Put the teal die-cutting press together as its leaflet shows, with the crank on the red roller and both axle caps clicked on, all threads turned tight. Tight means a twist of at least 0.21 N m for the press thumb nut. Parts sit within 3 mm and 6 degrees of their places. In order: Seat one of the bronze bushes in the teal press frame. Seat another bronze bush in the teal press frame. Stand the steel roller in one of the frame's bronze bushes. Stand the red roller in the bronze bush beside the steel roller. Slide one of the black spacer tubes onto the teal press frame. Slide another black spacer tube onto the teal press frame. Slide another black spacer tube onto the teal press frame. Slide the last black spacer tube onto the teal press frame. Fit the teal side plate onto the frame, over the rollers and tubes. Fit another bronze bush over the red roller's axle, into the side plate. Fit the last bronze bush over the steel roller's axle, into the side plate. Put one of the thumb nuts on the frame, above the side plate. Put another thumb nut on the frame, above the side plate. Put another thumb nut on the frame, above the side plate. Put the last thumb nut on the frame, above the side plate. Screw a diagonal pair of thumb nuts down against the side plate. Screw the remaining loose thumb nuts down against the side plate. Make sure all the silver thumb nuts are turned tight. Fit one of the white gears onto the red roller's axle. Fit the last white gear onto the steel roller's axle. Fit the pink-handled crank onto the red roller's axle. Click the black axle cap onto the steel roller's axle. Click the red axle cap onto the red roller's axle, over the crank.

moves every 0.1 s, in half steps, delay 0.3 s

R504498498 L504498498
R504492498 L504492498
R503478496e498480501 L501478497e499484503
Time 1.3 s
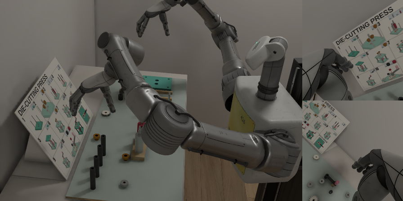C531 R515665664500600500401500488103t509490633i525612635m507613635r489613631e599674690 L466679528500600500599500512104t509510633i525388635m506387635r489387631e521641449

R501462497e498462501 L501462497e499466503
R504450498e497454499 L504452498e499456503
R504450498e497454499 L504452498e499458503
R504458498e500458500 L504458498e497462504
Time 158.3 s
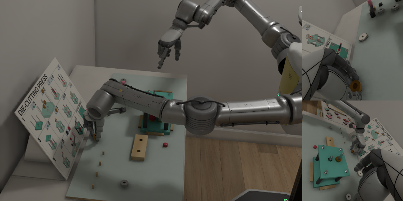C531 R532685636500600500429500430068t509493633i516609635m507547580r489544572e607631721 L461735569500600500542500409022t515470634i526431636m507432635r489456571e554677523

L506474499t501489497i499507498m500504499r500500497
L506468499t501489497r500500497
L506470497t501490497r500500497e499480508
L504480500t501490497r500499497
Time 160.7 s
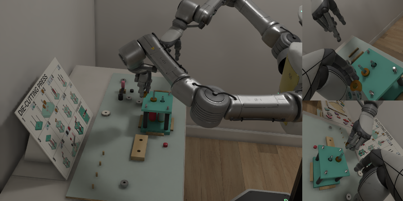C531 R532685636500600500429500430068t509493633i516609635m507547580r489544572e607631721 L510694593500600500465501406019t516468634i526432636m507433635r489454560e557658508

L552532523500524496500t500490497
L529530513500514498500t500490497
L515518505t500491498i499507498
Lt500493499i499506498m500502500
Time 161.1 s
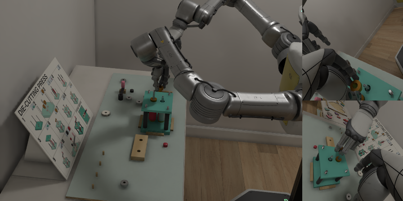C531 R532685636500600500429500430068t509493633i516609635m507547580r489544572e607631721 L524696600502600500444501417020t516468634i526432636m507433635r489454560e556659511

Lt500493499
Lt500492498
L502498500t500492498
Lt500492498
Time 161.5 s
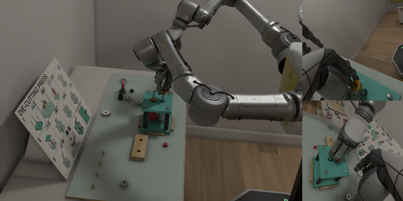C531 R532685636500600500429500430068t509493633i516609635m507547580r489544572e607631721 L525698601502600500442501418020t515469634i526432636m507433635r489454560e556661511

L500498500t500492498
Lt500492498
Lt500492498
Lt500492498
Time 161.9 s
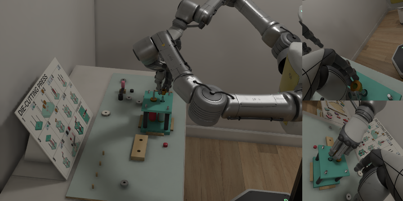C531 R532685636500600500429500430068t509493633i516609635m507547580r489544572e607631721 L525698601502600500442502418020t515469634i526432636m507433635r489454560e556661512

Lt500492498
Lt500492498
L502502500t500492498
L502506502502500502500t500492498
L504510502t500492498
L504508500t500492498
L502510498t500492498
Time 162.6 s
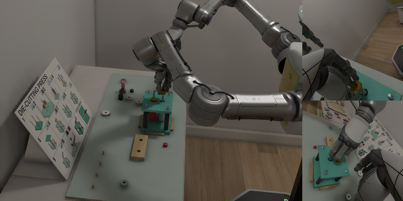C531 R532685636500600500429500430068t509493633i516609635m507547580r489544572e607631721 L525699601502600501442502418020t515469634i526432636m507433635r489454560e556661512

L502512498t500492498
L502514498t500492498
L502512498t500492498
L502508500t500492498
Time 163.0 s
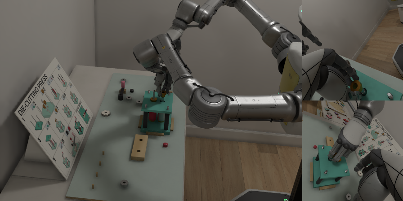C531 R532685636500600500429500430068t509493633i516609635m507547580r489544572e607631721 L525702601502600501442502418020t515469634i526432636m507433635r489454560e556663511

Lt500492498i499505499
Lt500492498
L504498498t500492498
Lt500493498
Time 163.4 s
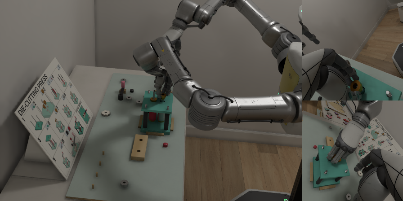C531 R532685636500600500429500430068t509493633i516609635m507547580r489544572e607631721 L525704601501600501442502418020t515469634i526432636m507433635r489454560e556664511

L502498498t500493498
Lt500493498
L502500500t500493498
L502512500t500493498
L502524498t500493498
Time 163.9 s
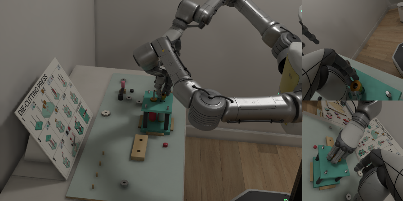C531 R532685636500600500429500430068t509493633i516609635m507547580r489544572e607631721 L525704601501600501442502418020t515468634i526432636m507433636r489454560e556664511

L502522498t500493498
L502514498t500493499
L504506498t500493499
Lt500493499
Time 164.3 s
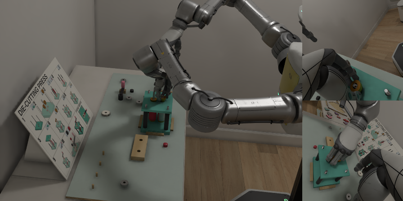C531 R532685636500600500429500430068t509493633i516609635m507547580r489544572e607631721 L525708601502600501442502418020t515468634i526432636m507433636r489454560e556667511

Lt500491498i499506498m499503499
Lt500490498
Lt500492498i499505499
Lt500498500i500502500m501500500
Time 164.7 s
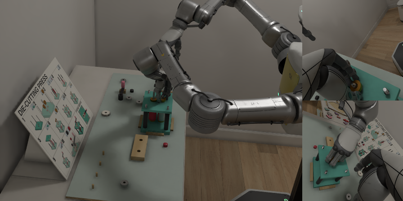C531 R532685636500600500429500430068t509493633i516609635m507547580r489544572e607631721 L525709601501600501442502418020t515469634i526432636m507433636r489454560e556667511

Lt500501500i500499500m501499500
Lm501499500
Lt500502500i500499500m500499500
L502500498i500499500m500498500
